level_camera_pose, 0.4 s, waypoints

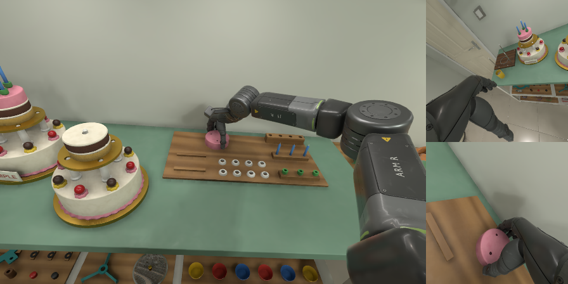R 50 444 627, 0 100 0, -45 0 89, 82, tips 15 -1 125, 21 96 126, 4 97 125, -12 93 122, -27 93 108. L -531 119 24, 0 100 0, 57 0 -82, 96, tips 15 12 123, 21 -106 124, 4 -106 125, -13 -107 122, -28 -104 102. Base. Head -35 30. Camera 475, 5 59 80, 100 -8 0
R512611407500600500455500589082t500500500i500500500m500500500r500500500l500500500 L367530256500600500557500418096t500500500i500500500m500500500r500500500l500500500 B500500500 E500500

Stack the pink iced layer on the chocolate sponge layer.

R512606407500600500456500590066t500516501i500490501m500494500r500497500
